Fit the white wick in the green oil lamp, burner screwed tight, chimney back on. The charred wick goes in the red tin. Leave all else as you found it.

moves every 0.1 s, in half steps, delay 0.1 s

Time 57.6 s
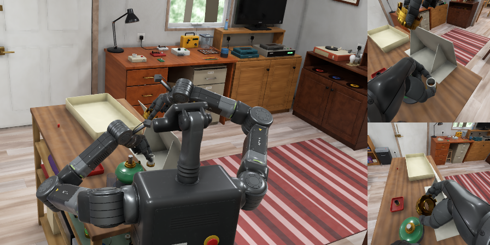C524 R485669638446584501503500600050t516514624i524579625m506580626r490543556l478542551e586650599 L487700609554584503506500400011t515471624i516436625m506456563r490458557l478459551e412706541

L417496574
L425502567
L444512549
L469524525
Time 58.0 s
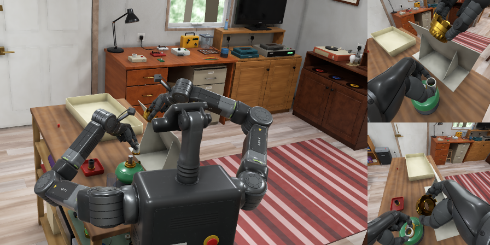C524 R485669638446584501503500600050t516514624i524579625m506580626r490543556l478542551e586650599 L471699625555584503506500400011t515471624i516436625m506455562r490458556l478459551e411702542

L490528507
L498516499
hold
hold
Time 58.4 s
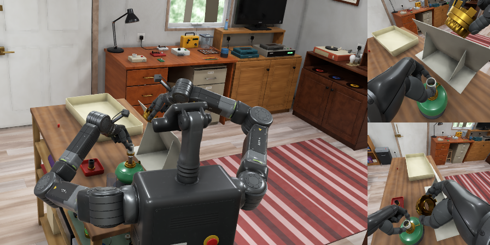C524 R485669638446584501503500600050t516514624i524579625m506580626r490543556l478542551e586650599 L466703628555584503506500400011t515471624i516436625m506455562r490458556l478459551e411704541

hold
L503500499
hold
L503504497
L502508496
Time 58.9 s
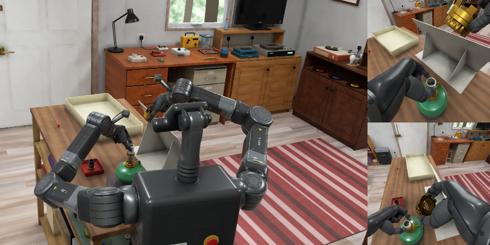C524 R485669638446584501503500600050t516514624i524579625m506580626r490543556l478542551e586650599 L466704628555584504506500400011t515471624i516436625m506455562r490458556l478459551e411704541

L501510498
L501508498
L501508498
L501510498
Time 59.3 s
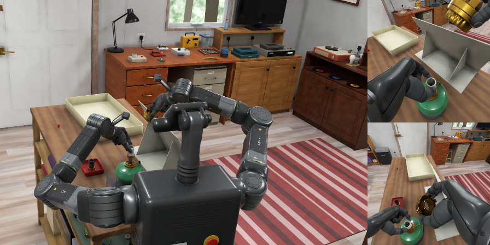C524 R485669638446584501503500600050t516514624i524579625m506580626r490543556l478542551e586650599 L467706628555584503506500400011t515471624i516436625m506455562r490458556l478459551e411705541

L501510498
L501508498
L501508498
L501508498
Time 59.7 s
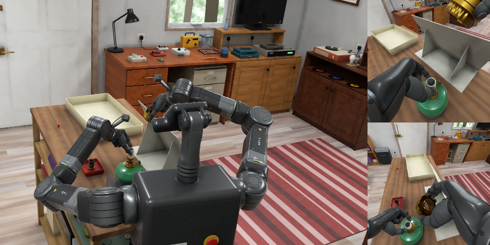C524 R485669638446584501503500600050t516514624i524579625m506580626r490543556l478542551e586650599 L467708628555584504506500400011t515471624i516436625m506455562r490458556l478459551e411706540

L502510496t502486497i501513496r500499499
L502510496
L501510498
L501508498
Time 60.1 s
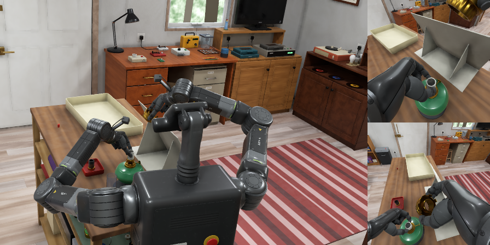C524 R485669638446584501503500600050t516514624i524579625m506580626r490543556l478542551e586650599 L467711628555584504506500400011t516471624i516436625m506455562r490457556l478459551e411708539

L501508498
L501508498
L501508498
L501510498
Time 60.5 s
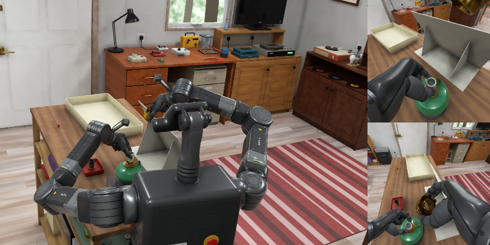C524 R485669638446584501503500600050t516514624i524579625m506580626r490543556l478542551e586650599 L467713628555584504506500400011t516471624i515436625m506455562r490457556l478459551e412709539

L502510496
L502508496
L501504498
hold
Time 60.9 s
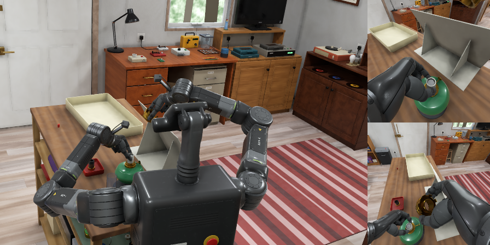C524 R485669638446584501503500600050t516514624i524579625m506580626r490543556l478542551e586650599 L467715628555584504506500400011t516471624i515436625m506455562r490457556l478459551e412710538

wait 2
Lt500493498i501507498
L501498498t499500500i500501500
Lt500501500i500499500
R499500497500498500500t503524495 Lt500501500i500498500
R494510495503488497500 Lt500502500i500498500
R486522491506476492500 L501496498t500503500i500497500
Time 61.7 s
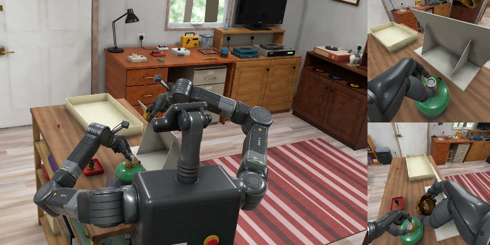C524 R485669637446584501501500600050t516514624i524579625m506580626r490543556l478542551e586650599 L467715628555584503506500400014t516474625i515434625m506455562r490457556l478459551e412710538

R477536487509462485500t502526495i498487498m500488497 L496488498t500509500i500492500m500501504r500502504l500500502
R469546486511452481500i498486498 L488476497t500507500m500502507l500501503
R466554484512446479500 L480466495i500494500m500501508r500502507l501502506
R465554481512446479500t502525495 L473460492t500501500i500498500m500501507r500501505
